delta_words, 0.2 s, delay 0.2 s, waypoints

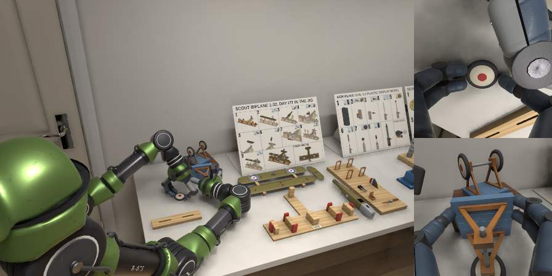R -8 669 970, -28 9 96, 96 0 28, 78, tips 0 -47 145, 12 47 146, -12 47 146. L -91 725 873, 0 100 0, 88 0 -48, 39, tips 0 28 129, 12 -28 131, -12 -27 130. Base. Camera 728, 1 47 88, 100 -2 0

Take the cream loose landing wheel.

R right 0 tipaway 0 close 15t500526497i500475497m500475497 L right 0 tipaway 0 close 21t500495499i500505499m500505500 B500501500
